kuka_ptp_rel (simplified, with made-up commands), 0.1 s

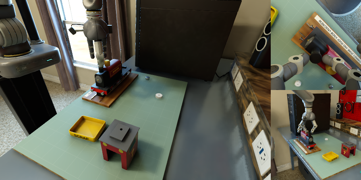R joints -8 10 14 117 -20 63 -132, 475 160 203, 0 0 -100, -76 65 0, 27, tips 0 -26 176, 30 94 176, 0 24 178, -30 95 176. Torso joints 772. Base. Camera 938 -273 456, -44 71 -55, 84 54 2

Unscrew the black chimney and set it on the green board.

PTP_REL {A1 -0.96, A2 -0.16, A3 -1.02, A4 -0.09, A5 0.17, A6 0.26, A7 10.60}
GRIP(32.7)
SET_index({index_x 0.0, index_y 7.5, index_z -4.0})
SET_middle({middle_x 0.0, middle_y 1.6, middle_z 0.0})
SET_ring({ring_x 0.0, ring_y 7.6, ring_z -4.0})
